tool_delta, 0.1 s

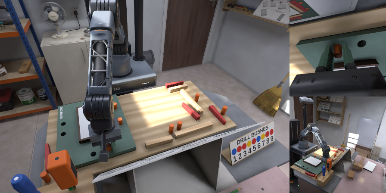R -123 512 350, 0 100 0, -94 0 -35, 24. Base. Camera 1420, 1 63 78, 100 -1 0

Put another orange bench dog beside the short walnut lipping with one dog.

R500500491 B500500500
